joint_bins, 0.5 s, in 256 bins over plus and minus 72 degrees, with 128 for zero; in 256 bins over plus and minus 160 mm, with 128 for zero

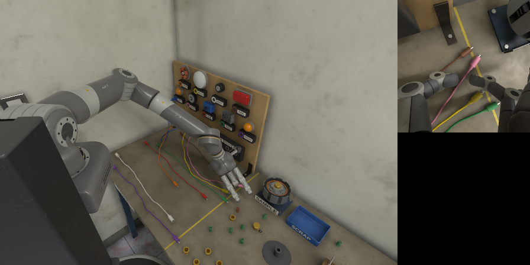R joints 9 94 -60 103 -48 -47 -129, 323 -538 33, 1 -43 -90, -97 -23 10, 19, tips 0 -22 158, 30 125 157, 0 20 160, -30 122 160. Torso joints 934. Base. Camera -367 -329 798, 82 -6 -58, -7 -100 0

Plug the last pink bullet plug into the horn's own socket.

128 128 128 128 128 128 128 10 128 129 128 128 127 129 128 124 127 128 127 129 128 128 128 128
